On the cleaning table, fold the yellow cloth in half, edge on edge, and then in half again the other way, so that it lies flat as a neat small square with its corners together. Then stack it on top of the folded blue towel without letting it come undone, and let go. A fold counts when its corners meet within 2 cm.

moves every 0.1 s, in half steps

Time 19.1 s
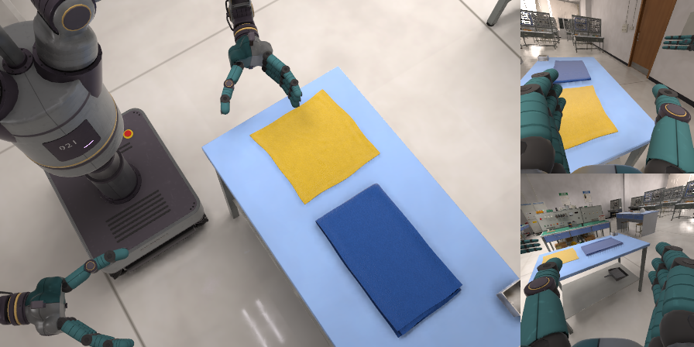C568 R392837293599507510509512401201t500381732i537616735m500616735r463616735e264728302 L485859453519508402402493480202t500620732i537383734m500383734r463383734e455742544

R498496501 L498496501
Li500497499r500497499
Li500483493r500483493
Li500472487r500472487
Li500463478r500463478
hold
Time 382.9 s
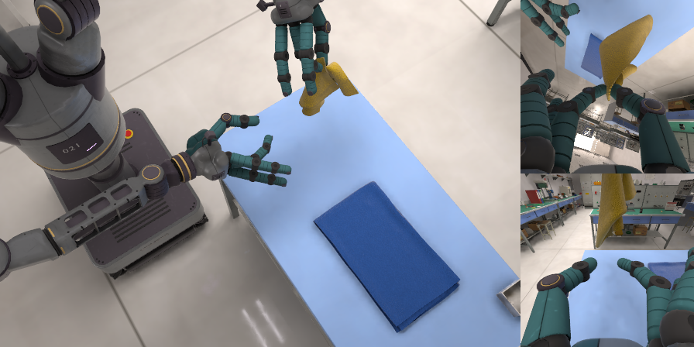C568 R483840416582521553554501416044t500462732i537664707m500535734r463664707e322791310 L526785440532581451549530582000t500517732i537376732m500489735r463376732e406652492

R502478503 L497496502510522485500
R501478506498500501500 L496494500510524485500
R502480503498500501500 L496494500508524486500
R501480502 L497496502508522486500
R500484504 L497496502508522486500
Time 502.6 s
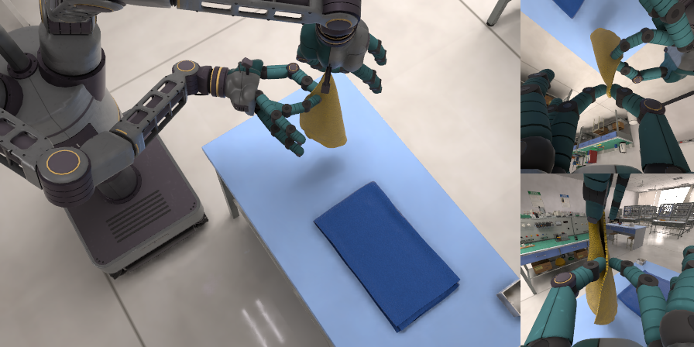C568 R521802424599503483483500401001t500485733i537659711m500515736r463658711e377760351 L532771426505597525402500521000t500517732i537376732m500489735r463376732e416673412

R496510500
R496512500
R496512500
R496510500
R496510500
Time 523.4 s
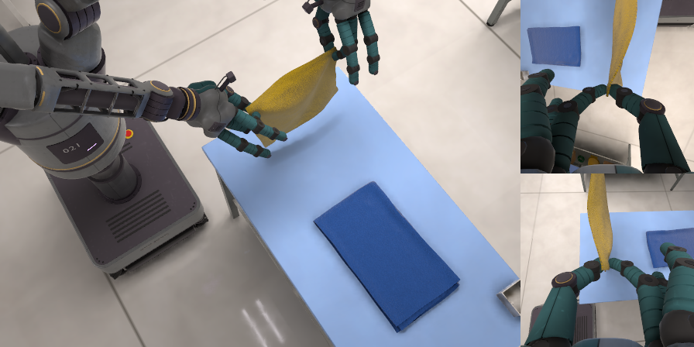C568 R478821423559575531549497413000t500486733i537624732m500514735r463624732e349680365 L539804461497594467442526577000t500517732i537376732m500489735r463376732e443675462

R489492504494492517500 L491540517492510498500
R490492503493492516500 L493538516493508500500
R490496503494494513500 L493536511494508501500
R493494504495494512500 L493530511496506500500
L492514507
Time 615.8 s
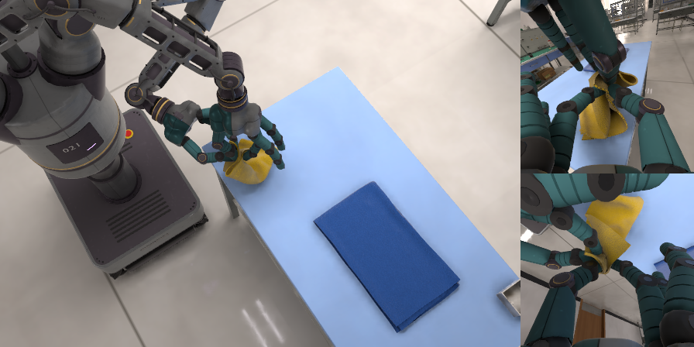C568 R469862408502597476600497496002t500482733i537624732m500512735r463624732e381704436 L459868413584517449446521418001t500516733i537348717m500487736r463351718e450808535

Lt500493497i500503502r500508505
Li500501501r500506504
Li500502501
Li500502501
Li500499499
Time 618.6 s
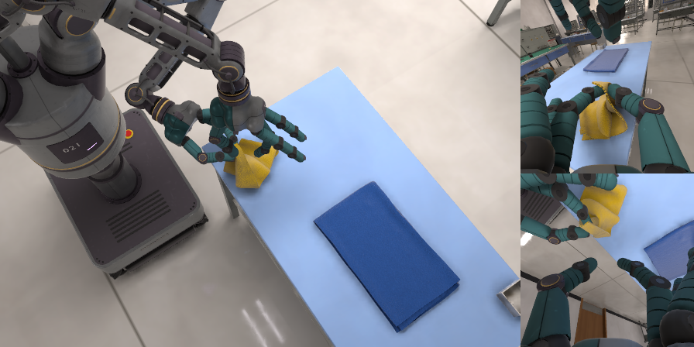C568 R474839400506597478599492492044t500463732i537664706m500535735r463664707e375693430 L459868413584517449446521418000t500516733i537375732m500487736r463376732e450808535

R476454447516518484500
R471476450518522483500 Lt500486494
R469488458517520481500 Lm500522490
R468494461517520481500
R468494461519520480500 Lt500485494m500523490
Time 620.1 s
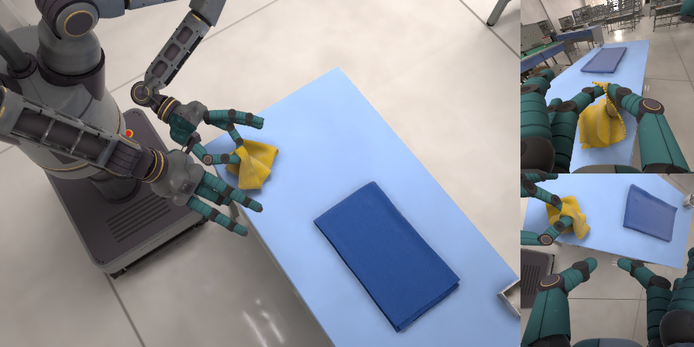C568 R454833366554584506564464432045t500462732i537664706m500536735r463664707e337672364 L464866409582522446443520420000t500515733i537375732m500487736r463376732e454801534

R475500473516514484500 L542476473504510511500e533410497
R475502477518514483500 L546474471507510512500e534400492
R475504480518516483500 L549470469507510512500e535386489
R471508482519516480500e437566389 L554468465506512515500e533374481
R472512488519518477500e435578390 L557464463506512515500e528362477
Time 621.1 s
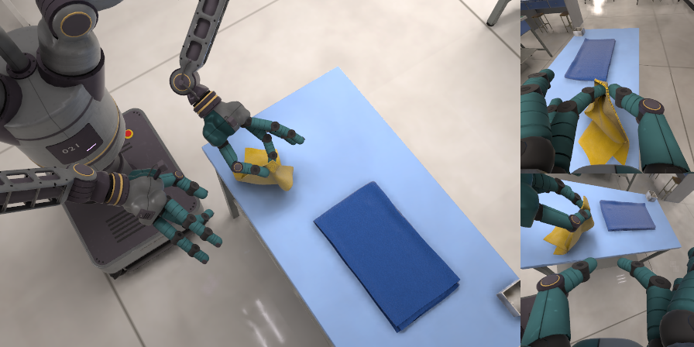C568 R443838359577563505530471409045t500462732i537664706m500536735r463664707e310699320 L488852392565546440429511431000t500515733i537375732m500487736r463376732e466743524

R493504504506502494500 L500490491502502503500e514440444
R492502502504504495500 L500492491502504503500e519398397
R490502499504504495500 L508482491504502502500e511378374
R490504499506504494500 L509482492505500504500e500382371
R491502500505504493500 L507484492e494394372
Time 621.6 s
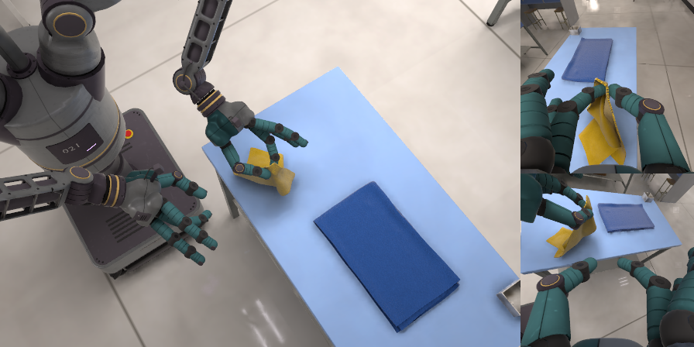C568 R442840359580560505525474407045t500462732i537664706m500536735r463664707e306706315 L490850390562548438427509433000t500515733i537375732m500488736r463376732e468719502

R491500500503504494500 L509480492505498504500e482402376
R492502502504504495500 L509480492506498503500e475408383
R492502502504504495500 L508482493507498505500e469418389
R491502500504504495500 L509480492e464426396
R491500500504504495500 L508478491505498504500e461436412
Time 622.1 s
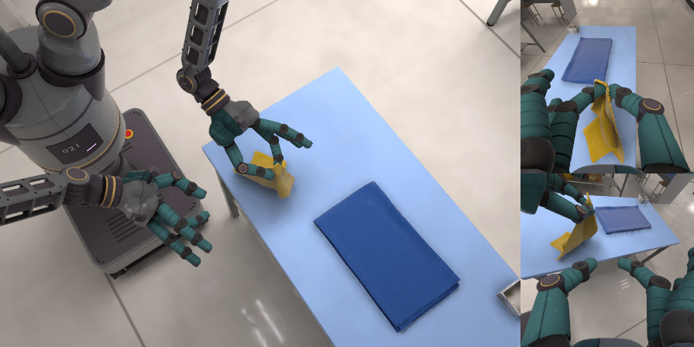C568 R440841359583556504520476405045t500462732i537664706m500536735r463664707e303712311 L493845387560551439426507433000t500515733i537375732m500488736r463376732e462698474

R489504501504504495500 L507480492505496504500e464446424
R491502500503504494500 L508480493506496503500e463452436
R493500500503504494500 L507482492506498503500e465458446
R491502500504504495500 L507482492505498504500e467464459
R492502502506504494500 L507478492505498504500e467464466
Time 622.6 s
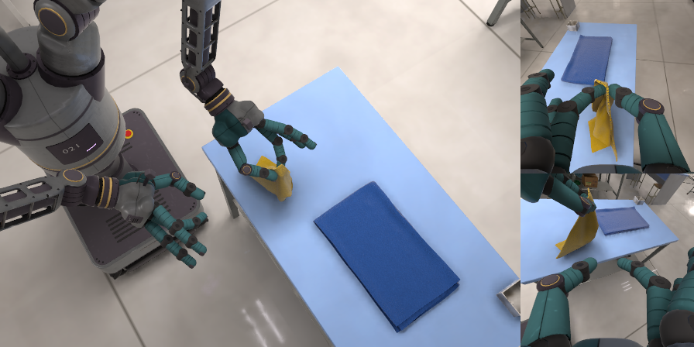C568 R439842359585553502516479404045t500462732i537664706m500536735r463664707e300719308 L495842385559555441426506432000t500515733i537375732m500488736r463376732e453686461

R487506501507508492500 L509470488506498506500e453450462
R481510499509512488500 L514460480508498509500e439440466
R478510499511514487500 L516452475509498511500e431436480
R478514498513516483500 L517440474510498513500e424432493
R475518500516518479500 L520428475510500513500e420432504
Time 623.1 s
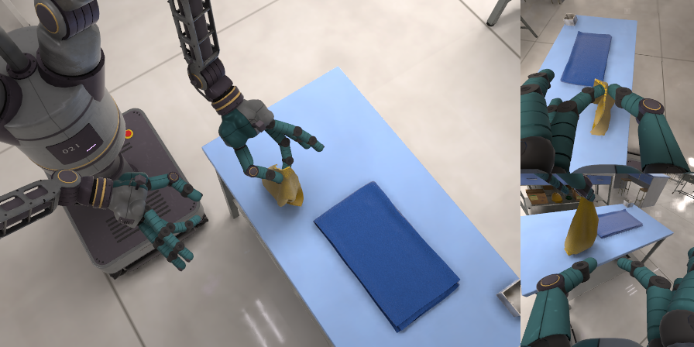C568 R435846359590543496501488401045t500462732i537664706m500536735r463664707e294736301 L499830379553564445427501432000t500515733i537375732m500488736r463376732e437670456

R475518500518518478500 L516418475511500512500e418436514
R477516499516516479500 L511416480511498512500e423446519
R481510499512514484500 L506414483510498510500e432454518
R485508502507510489500 L505418485511500507500e440462516
R492504502505506493500 L505420488510500506500e446470515
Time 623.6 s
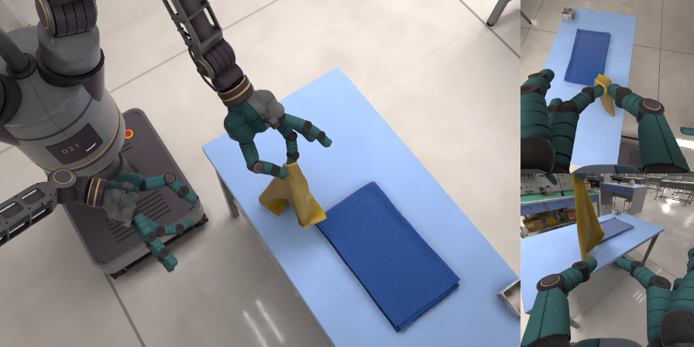C568 R430849358594531488488500401045t500462732i537664706m500536735r463664707e283763298 L502809374545575452427500432000t500515733i537375732m500488736r463376732e417655463

L502424487510500506500e454476512
R496498500 L501424486507500505500e461482513
L501424486507502505500e472486516
R497498502 L501432490509500504500e485492518
L501446490506500503500e496498516
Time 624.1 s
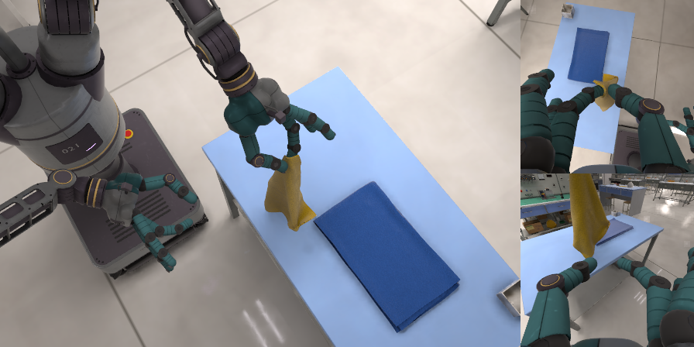C568 R430849358595530488487500401045t500462732i537664706m500536735r463664707e282766298 L502792372540581457427500432000t500515733i537375732m500488736r463376732e407650471

L501466495
L498484497500502500500
hold
hold
hold
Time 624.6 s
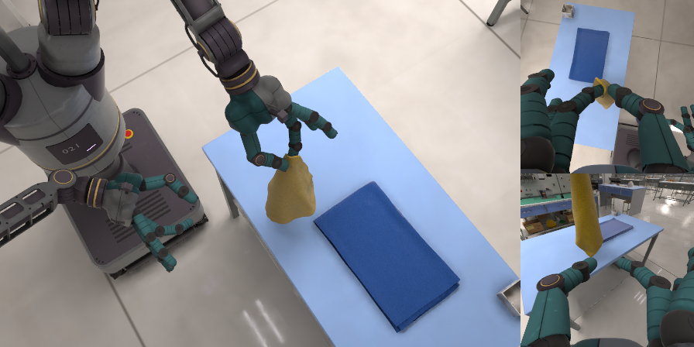C568 R430850358594530488487500401045t500462732i537664706m500536735r463664707e282766298 L502788371539582458427500432000t500515733i537375732m500488736r463376732e407650473

hold
hold
hold
hold
hold
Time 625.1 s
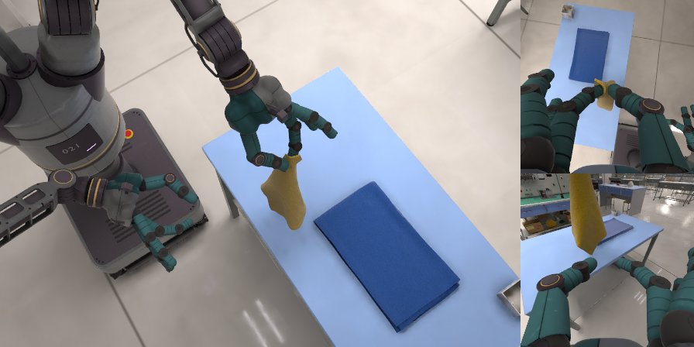C568 R430850358594530488487500401045t500462732i537664706m500536735r463664707e282766298 L502788371539582458426500432000t500515733i537375732m500488736r463376732e407650473

hold
hold
hold
hold
hold
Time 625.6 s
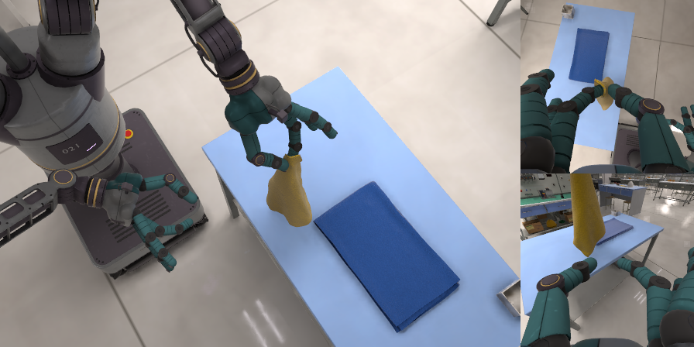C568 R430850358594530488487500401045t500462732i537664706m500536735r463664707e282766298 L502788371539582458426500432000t500515733i537375732m500488736r463376732e407650473

hold
hold
hold
hold
hold
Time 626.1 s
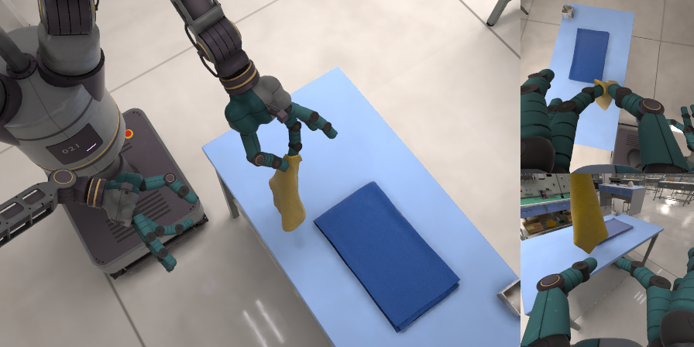C568 R430850358594530488487500401045t500462732i537664706m500536735r463664707e282766298 L502788371539582458426500432000t500515733i537375732m500488736r463376732e407650473

hold
hold
hold
hold
hold
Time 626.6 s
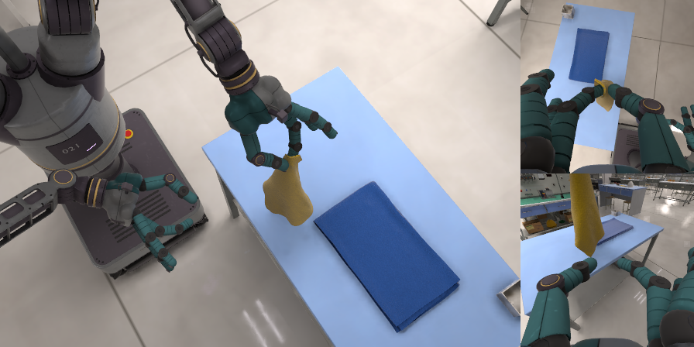C568 R430850358594530488487500401045t500462732i537664706m500536735r463664707e282766298 L502788371539582458426500432000t500515733i537375732m500488736r463376732e407650473

hold
hold
hold
hold
hold
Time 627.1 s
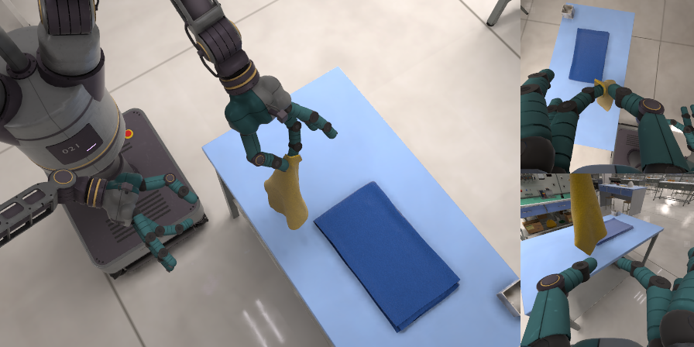C568 R430850358594530488487500401045t500462732i537664706m500536735r463664707e282766298 L502788371539582458426500432000t500515733i537375732m500488736r463376732e407650473

hold
hold
hold
hold
hold
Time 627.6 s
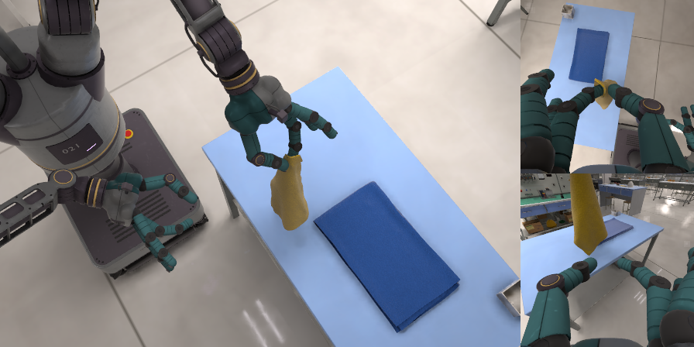C568 R430850358594530488487500401045t500462732i537664706m500536735r463664707e282766298 L502788371539582458426500432000t500515733i537375732m500488736r463376732e407650473

hold
hold
hold
hold
hold
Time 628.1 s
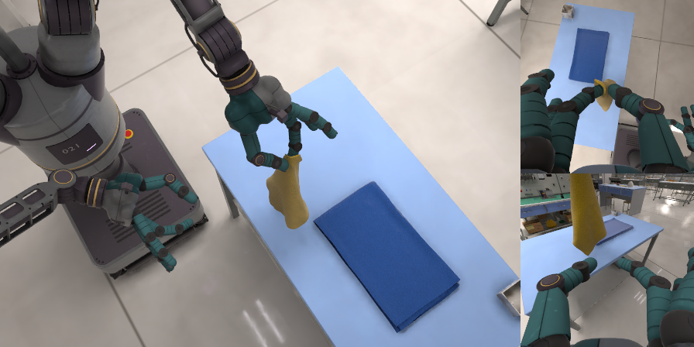C568 R430850358594530488487500401045t500462732i537664706m500536735r463664707e282766298 L502788371539582458426500432000t500515733i537375732m500488736r463376732e407650473

hold
hold
hold
hold
hold
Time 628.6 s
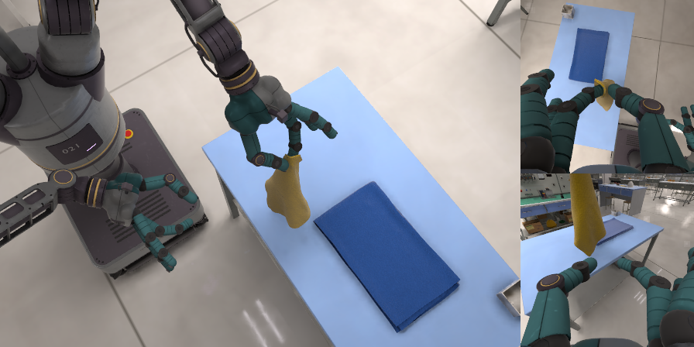C568 R430850358594530488487500401045t500462732i537664706m500536735r463664707e282766298 L502788371539582458426500432000t500515733i537375732m500488736r463376732e407650473

hold
hold
hold
hold
hold
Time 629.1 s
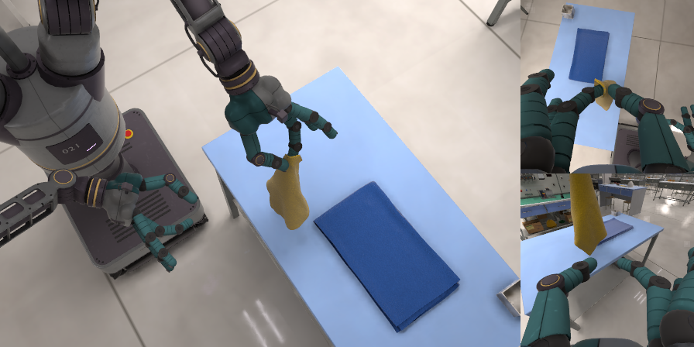C568 R430850358594530488487500401045t500462732i537664706m500536735r463664707e282766298 L502788371539582458426500432000t500515733i537375732m500488736r463376732e407650473

hold
hold
hold
hold
hold
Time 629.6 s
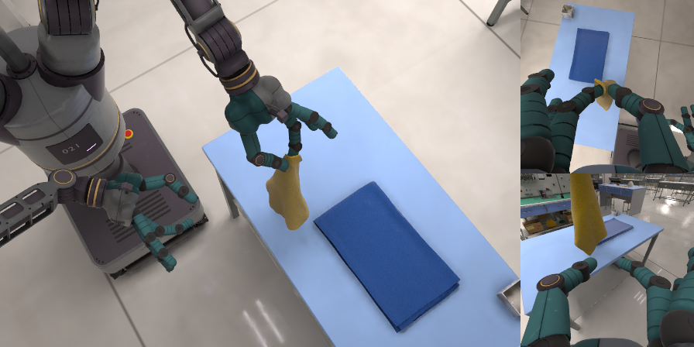C568 R430850358594530488487500401045t500462732i537664706m500536735r463664707e282766298 L502788371539582458426500432000t500515733i537375732m500488736r463376732e407650473

hold
hold
hold
hold
hold
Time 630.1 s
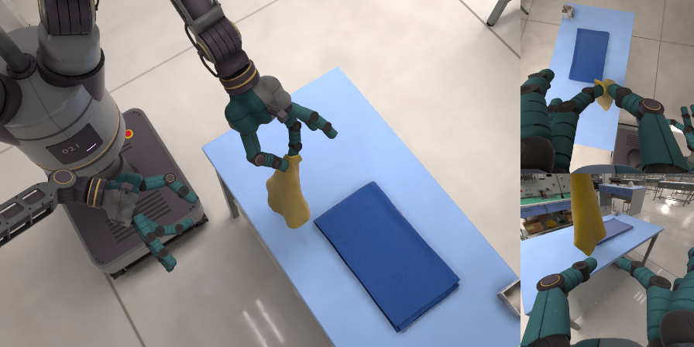C568 R430850358594530488487500401045t500462732i537664706m500536735r463664707e282766298 L502788371539582458426500432000t500515733i537375732m500488736r463376732e407650473

hold
hold
hold
hold
hold
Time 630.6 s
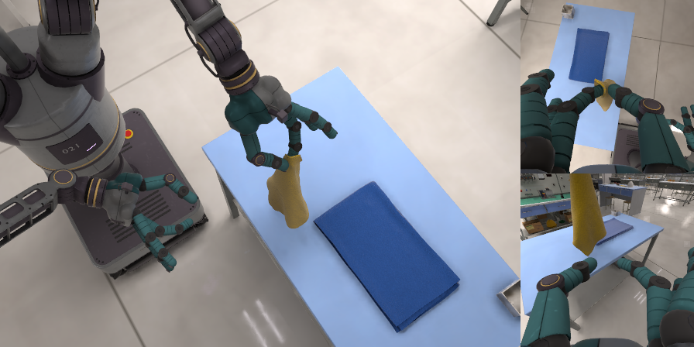C568 R430850358594530488487500401045t500462732i537664706m500536735r463664707e282766298 L502788371539582458426500432000t500515733i537375732m500488736r463376732e407650473

hold
hold
hold
hold
hold
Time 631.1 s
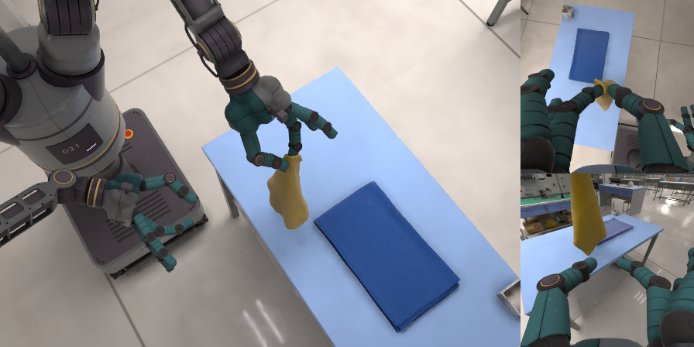C568 R430850358594530488487500401045t500462732i537664706m500536735r463664707e282766298 L502788371539582458426500432000t500515733i537375732m500488736r463376732e407650473

hold
hold
hold
hold
hold
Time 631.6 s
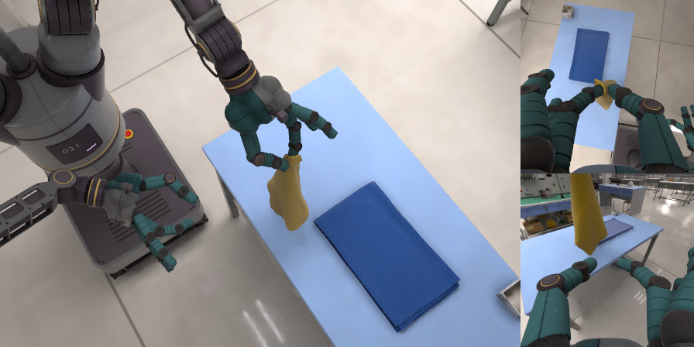C568 R430850358594530488487500401045t500462732i537664706m500536735r463664707e282766298 L502788371539582458426500432000t500515733i537375732m500488736r463376732e407650473

hold
hold
hold
hold
hold
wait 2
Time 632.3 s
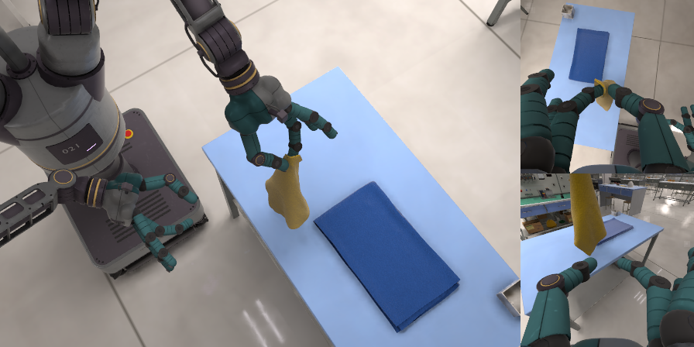C568 R430850358594530488487500401045t500462732i537664706m500536735r463664707e282766298 L502788371539582458426500432000t500515733i537375732m500488736r463376732e407650473

hold
hold
hold
hold
hold
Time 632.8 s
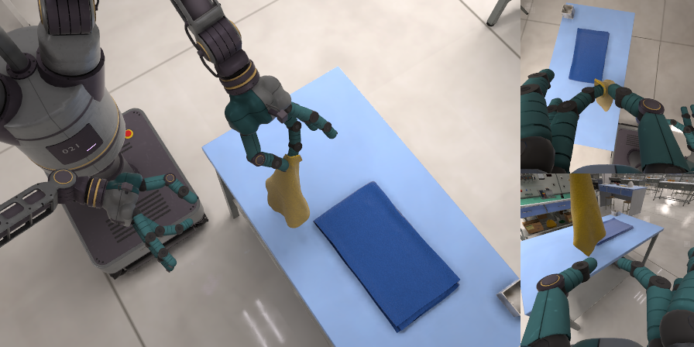C568 R430850358594530488487500401045t500462732i537664706m500536735r463664707e282766298 L502788371539582458426500432000t500515733i537375732m500488736r463376732e407650473

hold
hold
L496496500501494502500
L496496500502490503500
L496494500500484504500e501500481
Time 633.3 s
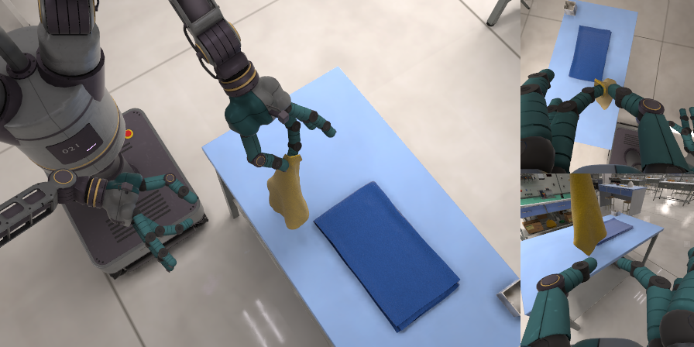C568 R430850358594530488487500401045t500462732i537664706m500536735r463664707e282766298 L502788371540583460430499429000t500515733i537375732m500487736r463376732e406650472

L497494502500480504500
L498494504500476504500
L496494500500474504500
L496494500501472506500
L496494500501472506500
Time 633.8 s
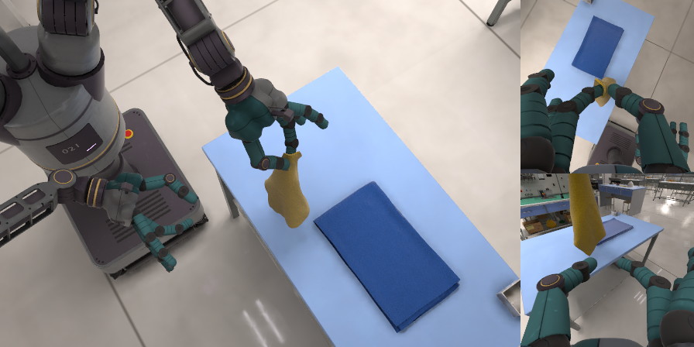C568 R430850358595530488487500401045t500462732i537664706m500536735r463664707e283766298 L502788372543585470449495414000t500515732i537375732m500487736r463376732e404649467

L497496502501474506500
L498496504503474505500
L497496502502474503500
L496496500500474504500
L496496500501474506500
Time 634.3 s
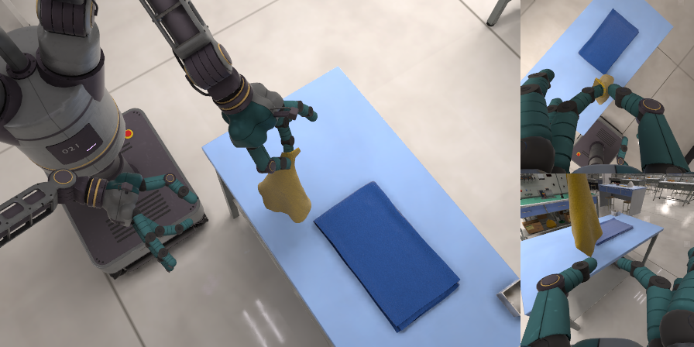C568 R430850358595530488487500401045t500462732i537664706m500536735r463664707e283766298 L502788372543588482473493404000t500515732i537375732m500487736r463376732e402649459

L497494502501474506500
L497496502501474506500
L498496501501474506500
L498496501501474506500
L497494502500474504500
